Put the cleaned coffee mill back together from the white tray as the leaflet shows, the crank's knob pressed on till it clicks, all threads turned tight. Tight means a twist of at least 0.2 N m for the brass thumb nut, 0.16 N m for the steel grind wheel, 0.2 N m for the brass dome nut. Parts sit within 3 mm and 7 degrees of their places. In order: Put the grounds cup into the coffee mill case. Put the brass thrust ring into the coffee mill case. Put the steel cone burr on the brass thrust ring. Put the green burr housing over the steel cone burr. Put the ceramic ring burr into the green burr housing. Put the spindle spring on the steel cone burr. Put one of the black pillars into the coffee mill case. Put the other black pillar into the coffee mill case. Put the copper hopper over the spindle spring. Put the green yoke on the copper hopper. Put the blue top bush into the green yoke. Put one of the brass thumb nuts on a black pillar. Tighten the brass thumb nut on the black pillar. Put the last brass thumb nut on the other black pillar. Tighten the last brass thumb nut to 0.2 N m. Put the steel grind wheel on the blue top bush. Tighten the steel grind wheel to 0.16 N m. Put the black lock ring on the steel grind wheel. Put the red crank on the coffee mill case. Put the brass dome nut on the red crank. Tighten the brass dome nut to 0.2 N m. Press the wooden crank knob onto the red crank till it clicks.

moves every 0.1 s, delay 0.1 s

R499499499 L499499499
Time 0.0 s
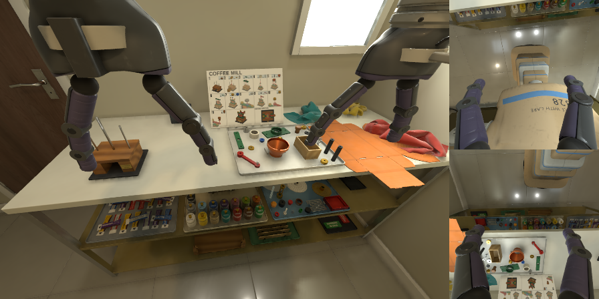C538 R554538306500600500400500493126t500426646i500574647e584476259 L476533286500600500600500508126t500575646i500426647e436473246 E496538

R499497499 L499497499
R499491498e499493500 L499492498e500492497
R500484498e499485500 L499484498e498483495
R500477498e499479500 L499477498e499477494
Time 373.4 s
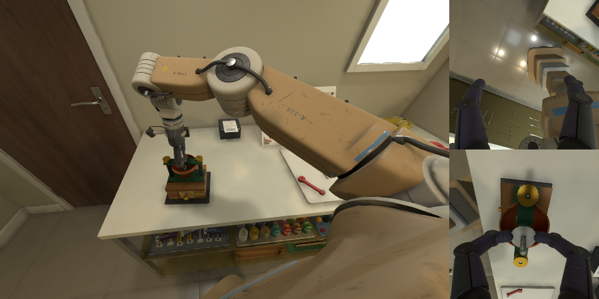C542 R462604351500600500491500600029t500476630i500522631e506526322 L396538245500600500581500559126t500575646i500426647e412474191 E464542

R502496498501497500500t500503499i500495498
R502496499501490500500t500499500i500501500
R502495498500480500500t500497500i500503500
R502495498500466500500t500495499i500505499
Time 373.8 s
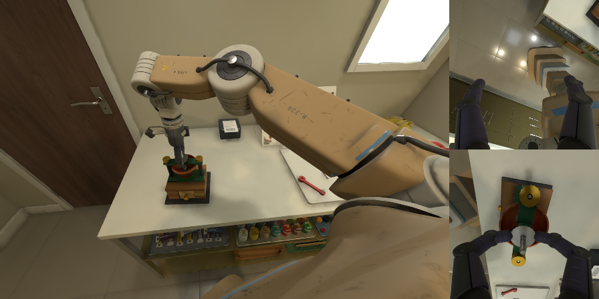C542 R462603351500600500482500598032t500474630i500523631e507526321 L396538245500600500581500559126t500575646i500426647e413474190 E464542

R503498498500454500500t500493500i500508499
R503499499500449500500t500496500i500506500
R503499499499448500500t500499500i500503500
R502499499499447500500t500501500
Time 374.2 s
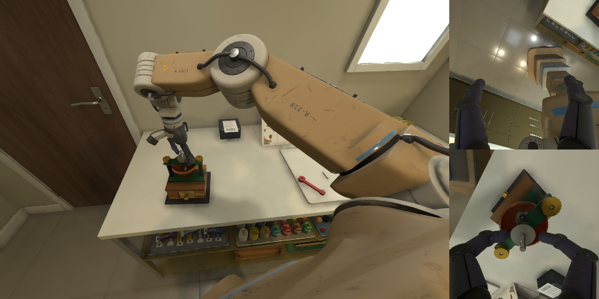C542 R462602351500600500426500567045t500468630i500530631e508522322 L396538245500600500581500559126t500575646i500426647e412474190 E464542

R502499498500447500500
R502499498500447501500e501497500
R503499499500448501500
R502500500500447500500e498503499
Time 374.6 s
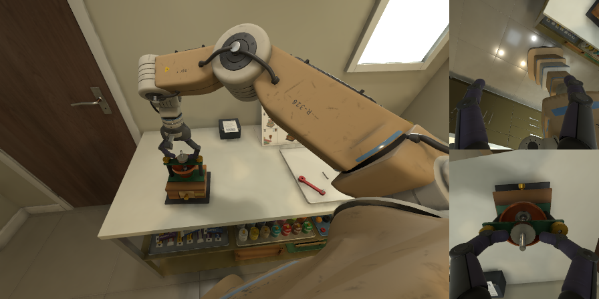C542 R462603351500600500400500497044t500469630i500530631e509519322 L396538245500600500581500559126t500575646i500426647e413474191 E464542

R502500499500447500500e496507499
R501501498500448500500
R502502499500450500500e497504499
R502501499500468500500
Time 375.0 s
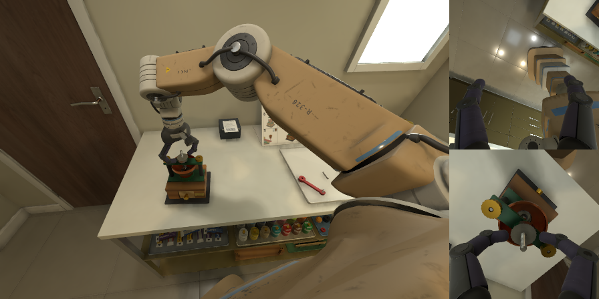C542 R462603351500600500435500424044t500469630i500530631e509519322 L396538245500600500581500559126t500575646i500426647e413474191 E464542

hold
hold
hold
Rt500507500i500495500
hold
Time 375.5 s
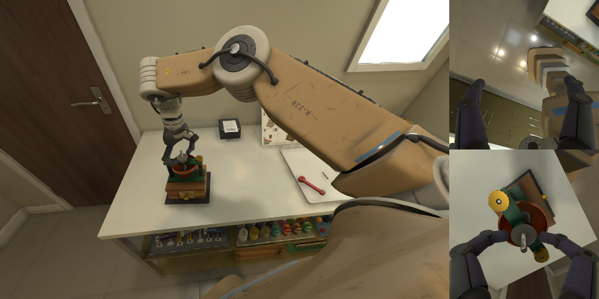C542 R462604351500600500444500417044t500469630i500530631e509520322 L396538245500600500581500559126t500575646i500426647e413474190 E464542

Ri500495500
Rt500498500i500495500
Ri500495500
Rt500499500i500499500
Rt500507497i500489495
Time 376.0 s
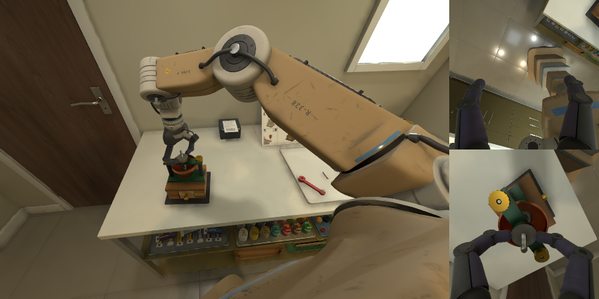C542 R462604351500600500444500417034t500473630i500524631e509520322 L396538245500600500581500559126t500575646i500426647e413474190 E464542

Rt500514494i500480489
Rt500515492i500477486
Rt500514493
R502499499500506500500t500517493i500475486
R502499499500518500500t500517492i500474485
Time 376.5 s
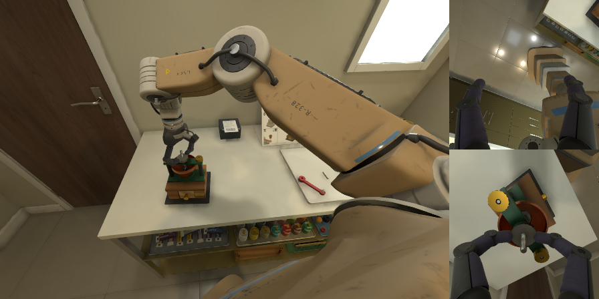C542 R462604351500600500444500417030t500475629i500522630e509520322 L396538245500600500581500559126t500575646i500426647e413474190 E464542

R503499499500531500500
R503499499500541500500t500518491i500472483
R503499499500547500500
R503499499500549501500e498506500
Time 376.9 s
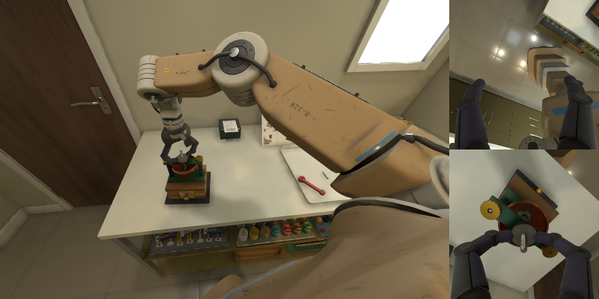C542 R462604351500600500416500445030t500476630i500522630e508522322 L396538245500600500581500559126t500575646i500426647e413474190 E464542

R502499499500548501500t500518490e499503500
R502499498500549500500e498502499
R502499498500537500500
R502499498500519500500
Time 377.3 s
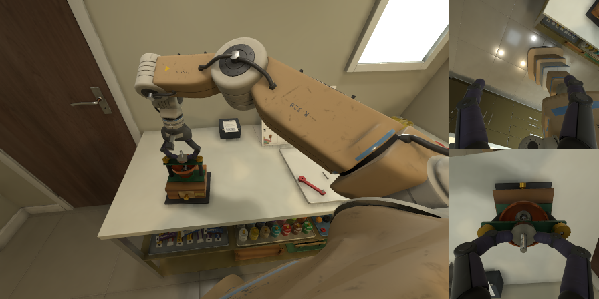C542 R462604352500600500401500512030t500476630i500522630e508524322 L396538245500600500581500559126t500575646i500426647e412474190 E464542

hold
hold
R502499498500512501500e499500499
R502499498500521500500e499499499
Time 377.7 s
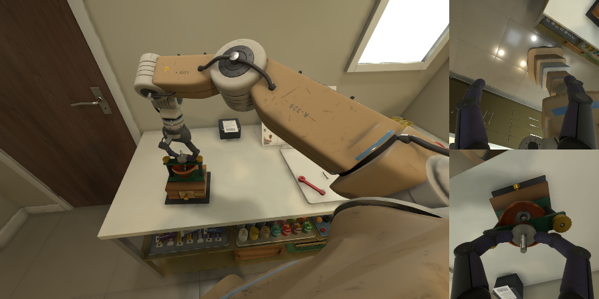C542 R462604351500600500404500528029t500476630i500522630e508524322 L396538245500600500581500559126t500575646i500426647e413474190 E464542

R502499498500517500500
R502499498500507500500
hold
hold
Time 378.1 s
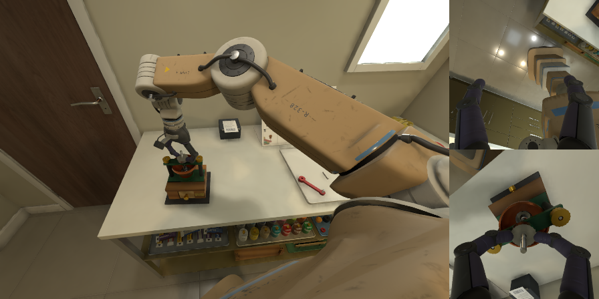C542 R462604351500600500411500546029t500476630i500522630e508523322 L396538245500600500581500559126t500575646i500426647e412474190 E464542

R502499498500512500500
R502499498500522500500e498503499
R502499499500517500500
R502499500500508500500
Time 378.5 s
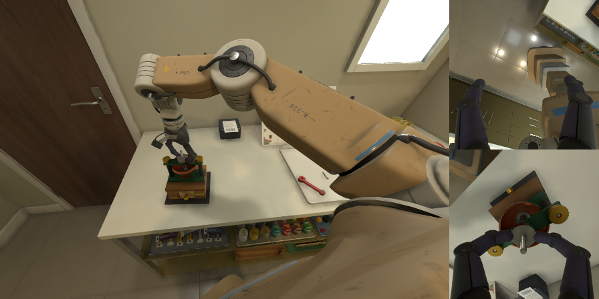C542 R462604351500600500419500558030t500476630i500522630e508524322 L396538245500600500581500559126t500575646i500426647e412474190 E464542

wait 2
Rt500515493i500478488
Rt500505498i500492497
Rt500499500i500501500
Rt500497500i500503500
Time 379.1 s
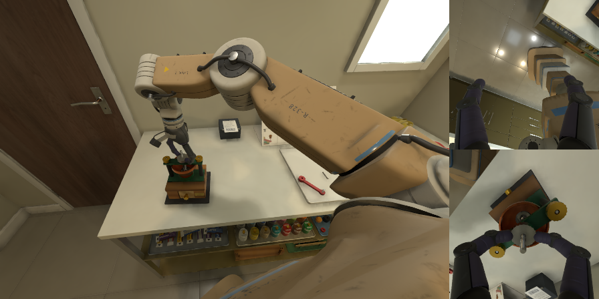C542 R462603352500600500422500562030t500475630i500522631e508524322 L396538245500600500581500559126t500575646i500426647e412474191 E464542

Rt500495500i500505500
Rt500492500i500509500
Rt500494500i500507500
Rt500498500i500504500
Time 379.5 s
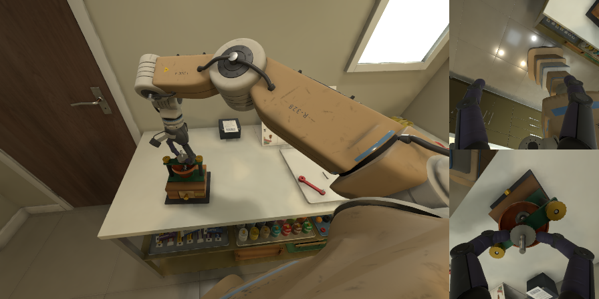C542 R462604351500600500423500564040t500470630i500527631e508524322 L396538245500600500581500559126t500575646i500426647e413474191 E464542

Rt500502500
hold
hold
R507488500t500499500i500501500
R514478503501502500500e512482504
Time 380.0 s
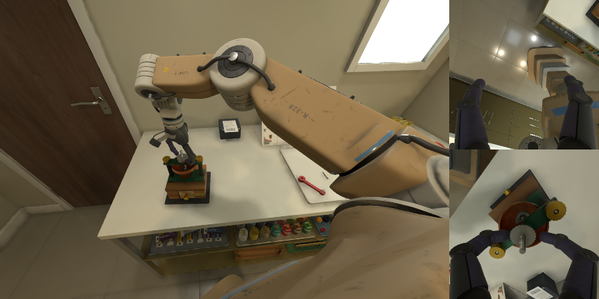C542 R462603351500600500423500564045t500469630i500531631e508524322 L396538245500600500581500559126t500575646i500426647e413474190 E464542

R529480508500505500500e528478514
R544489514500508500500e542483523
R551495517500509500500
R550497517500509500500
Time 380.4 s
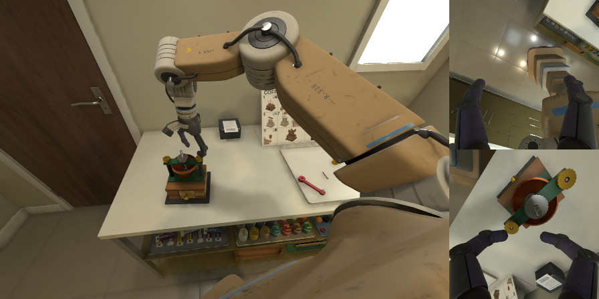C542 R475597356500600501428499570047t500468630i500532631e520516328 L396538245500600500581500559126t500575646i500426647e413474191 E464542

R540497513499507500500
R530498508499505500500
R516498504
hold
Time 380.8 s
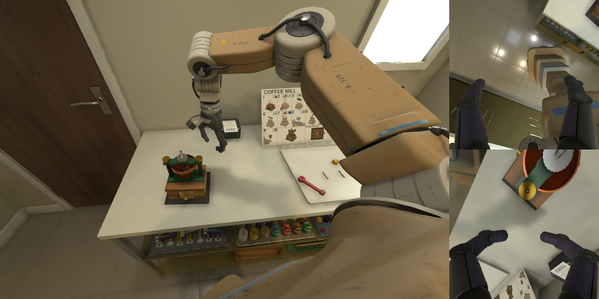C542 R489596361499600500435500576047t500468630i500532631e535514335 L396538245500600500581500559126t500575646i500426647e412474190 E464542

hold
hold
hold
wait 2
R500498499
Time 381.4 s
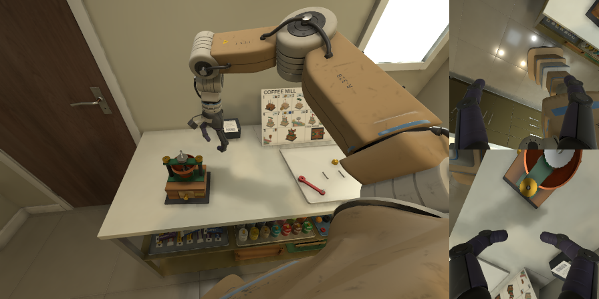C542 R490596362500600500435500576047t500468630i500532631e536514335 L396538245500600500581500559126t500575646i500426647e412474190 E464542

hold
R500499498
hold
hold
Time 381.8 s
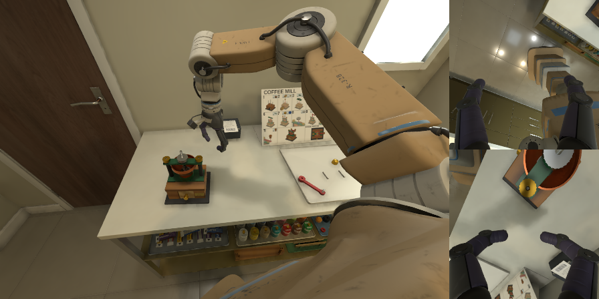C542 R490596362500600500435500576047t500468630i500532631e536514335 L396538245500600500581500559126t500575646i500426647e412474190 E464542

B499499500
B497494500
B493487500
B489480500
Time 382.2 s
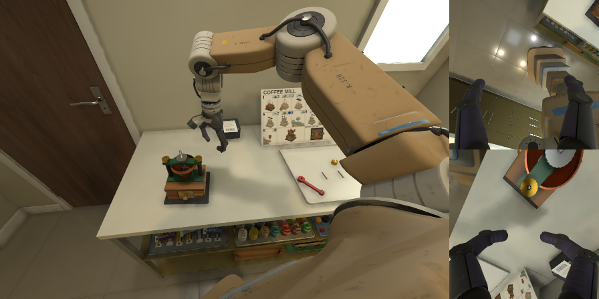C542 R490596361500600500435500576047t500468630i500532631e536514335 L396538245500600500581500559126t500575646i500426647e413474191 E464542

B485474500
B481467500
B478461500
B475457500
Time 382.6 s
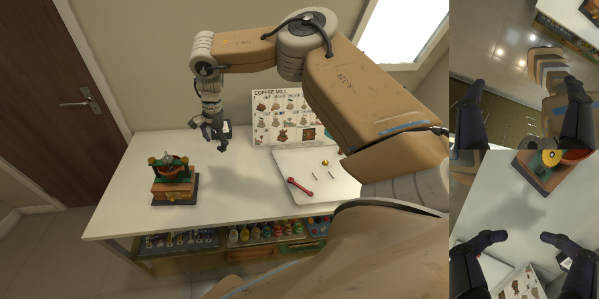C542 R490596361500600500435500576047t500468630i500532631e535514335 L396538245500600500581500559126t500575646i500426647e411474190 E464542

B472452500
B471450500
B469445500
B468444500
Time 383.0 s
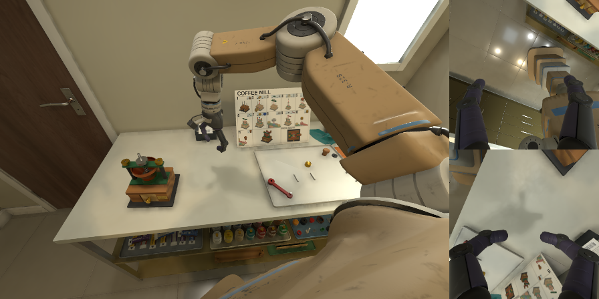C542 R490596361500600500435500576047t500468630i500532631e533514335 L396538245500600500581500559126t500575646i500426647e410474190 E464542

R502499500 B467443500
B467444500
B468444500
B470447500
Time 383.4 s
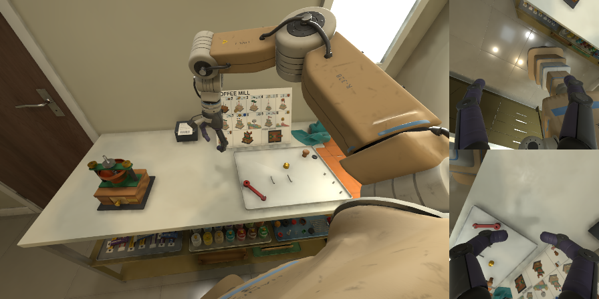C542 R490596362500600500435500576047t500468630i500532631e532514335 L396538245500600500581500559126t500575646i500426647e409474190 E464542

B471450500
B472452500
B476457500
B479463500
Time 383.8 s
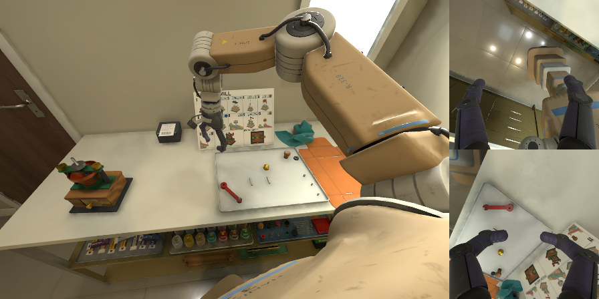C542 R489596362500600500435500576047t500468630i500532631e533514335 L396538245500600500581500559126t500575646i500426647e409474190 E464542

B482468500
B486475500
B489481500
B493488500
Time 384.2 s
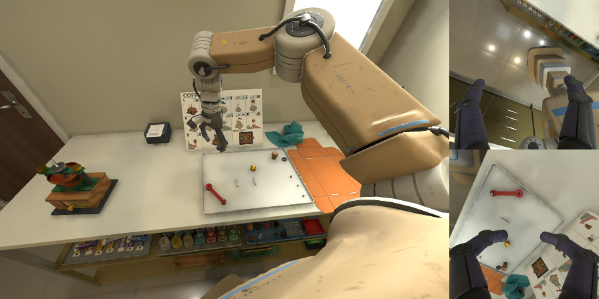C542 R489596362500600500435500576047t500468630i500532631e534514335 L395538245500600500581500559126t500575646i500426647e410474190 E464542

B497495500
hold
hold
hold
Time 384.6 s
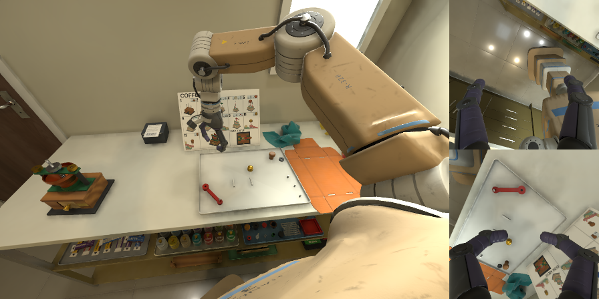C542 R489596362500600500435500576047t500468630i500532631e535514335 L395538245500600500581500559126t500575646i500426647e412474191 E464542

hold
hold
hold
hold
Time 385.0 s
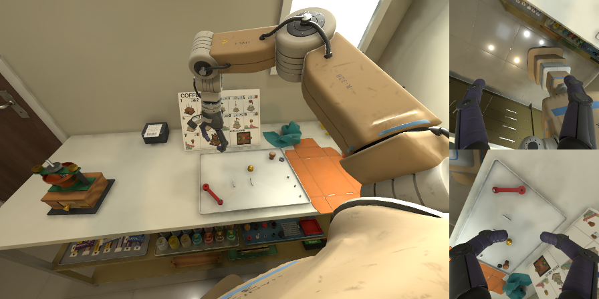C542 R489596362500600500435500576047t500468630i500532631e536514335 L396538245500600500581500559126t500575646i500426647e412474190 E464542

R514505504500503500500t500504500i500496500
R530512509500506500500e523505508
R545518515500508500500i500495500e535508510
R553521518500510500500t500503499i500497499e539512510
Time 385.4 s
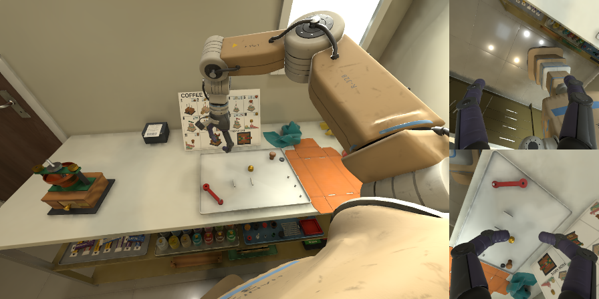C542 R497600364500600500439500579041t500471630i500529631e541515337 L396538245500600500581500559126t500575646i500426647e413474191 E464542

R557524520500511500500t500507497i500491496e540516509
R557524520500511500500t500503499i500496499e537516506
R557525520500511500500t500505498i500492497e535518504
R556523519501510499500t500497502i500503502e529517502
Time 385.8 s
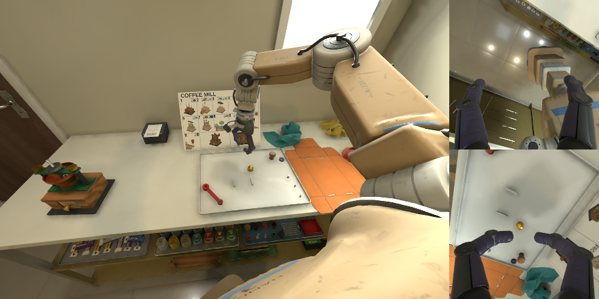C542 R520610373499600499452500588030t500476629i500522629e558521340 L396538245500600500581500559126t500575646i500426647e412474190 E464542

R557523520501510499500i500504502e529518500
R556524520501509500500e525522500
R555523519500509500500t500499500e519523500
R556523520500509499500e513525501
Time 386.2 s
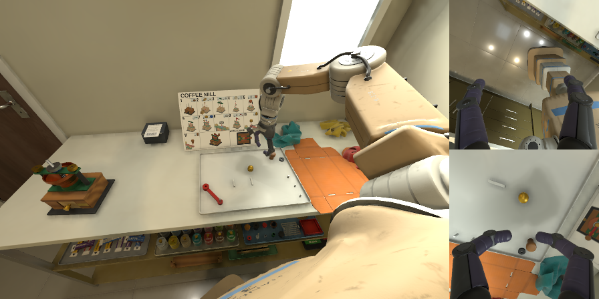C542 R543621382499600500465500594035t500473630i500525631e571529340 L396538245500600500581500559126t500575646i500426647e412474190 E464542

R555523519501509499500
R552522518501509500500
R544518515501507500500
R531512511501505499500
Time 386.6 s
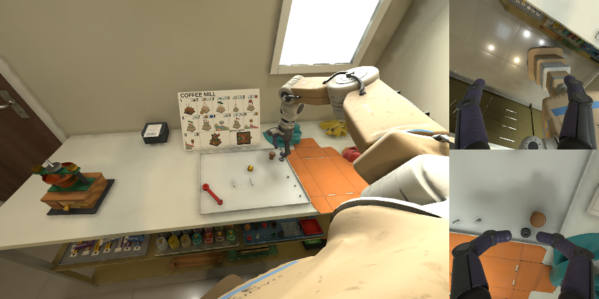C542 R566631390499600499478501597035t500474630i500526631e575538340 L396538245500600500581500559126t500575646i500426647e412474190 E464542

R515505505
R505500501
R500498499501500500500
hold
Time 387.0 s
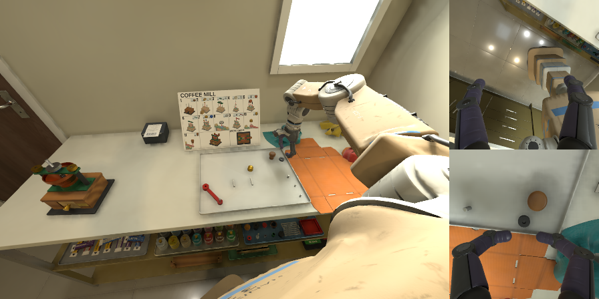C542 R572633393500600500480500598035t500474630i500526631e572543341 L395538245500600500581500559126t500575646i500426647e412474190 E464542

R500500498
R500509498
R499519498
R499525498
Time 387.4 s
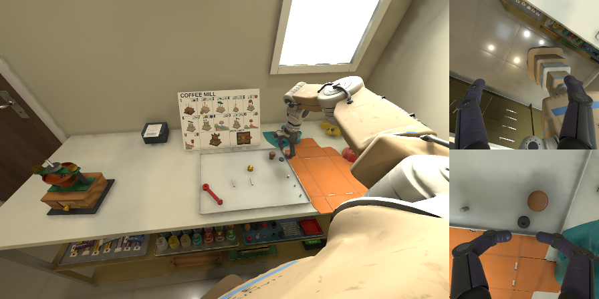C542 R572636393500600500480500598035t500474630i500526631e572544341 L396538245500600500581500559126t500575646i500426647e412474191 E464542

R499525498
R500518498
R499511498
R500505498
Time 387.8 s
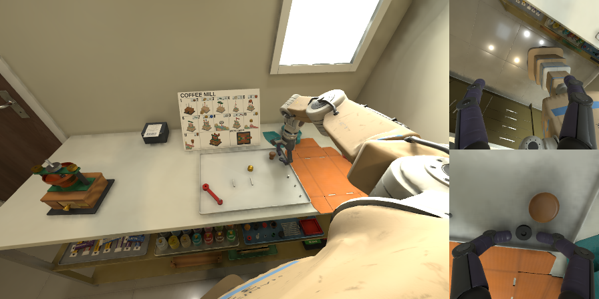C542 R572646393500600500480500598035t500474630i500526631e568552341 L396538245500600500581500559126t500575646i500426647e412474190 E464542

hold
R500499498
hold
Ri500501501
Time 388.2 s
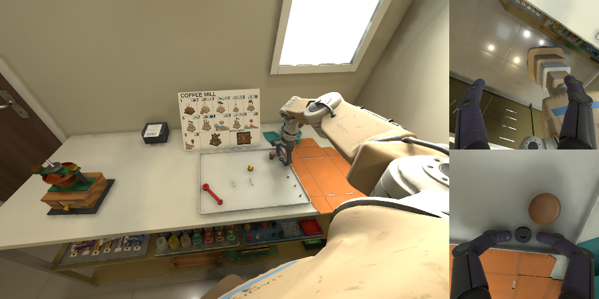C542 R572647393500600500480500598035t500474630i500525630e568553341 L396538245500600500581500559126t500575646i500426647e412474191 E464542

Rt500507501i500495501
Rt500502500i500499500
Rt500505499i500494498
Rt500506497i500490496
R500498498t500507497i500489495
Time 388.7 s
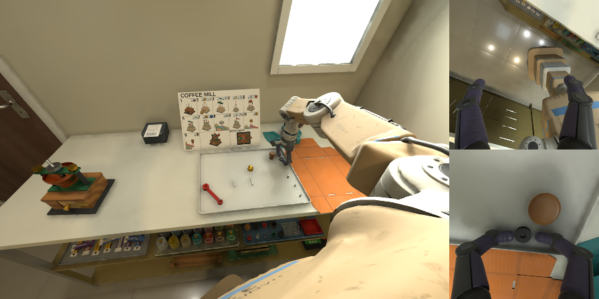C542 R572647393500600500480500598030t500477630i500523630e567554341 L396538245500600500581500559126t500575646i500426647e412474191 E464542

R500494498t500506498i500491497
R500488498t500506499i500492498
R499478497
R499469497t500507497i500492497
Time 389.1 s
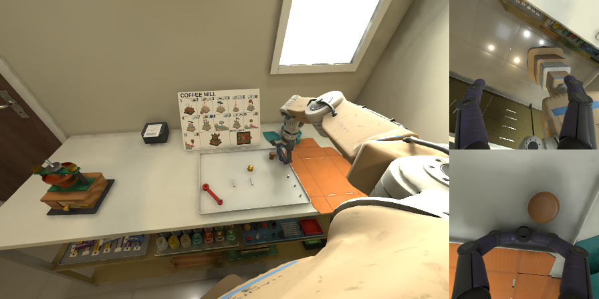C542 R572646393500600500480500598019t500481629i500517628e568552341 L396538245500600500581500559126t500575646i500426647e412474190 E464542

R493461494500499500500t500508496i500490496
R485457491500496500500
R472462484500485500500
R461470479499474500500t500508496i500489495
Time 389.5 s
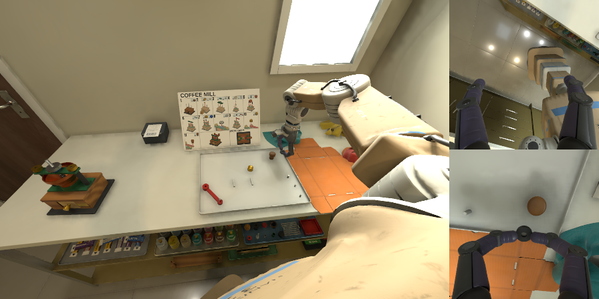C542 R569631392500600501478499598018t500482629i500517629e575541340 L396538245500600500581500559126t500575646i500426647e412474190 E464542

R453475476499469500500
R448476474499469500500
R446476473500469500500
R447476473500469500500e480483503
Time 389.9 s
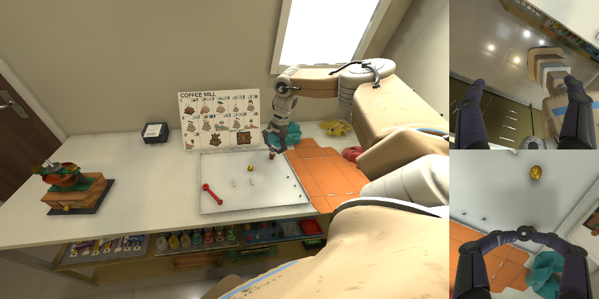C542 R551620383500600501441500581018t500483630i500517630e577533339 L396538245500600500581500559126t500575646i500426647e412474191 E464542

R447476473499469500500e475481503
R446475473499469500500e468480503
R446476474499469500500e464478501
R446476473499470500500e462479499
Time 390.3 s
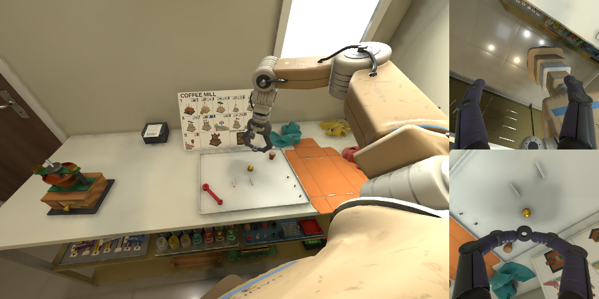C542 R529611373500600501412500548018t500483630i500517630e568525340 L396538245500600500581500559126t500575646i500426647e412474191 E464542

R446476473499472501500e460481497
R447476473499474501500e458480493
R447475474499475501500e454478489
R447475474500475500500e453480486
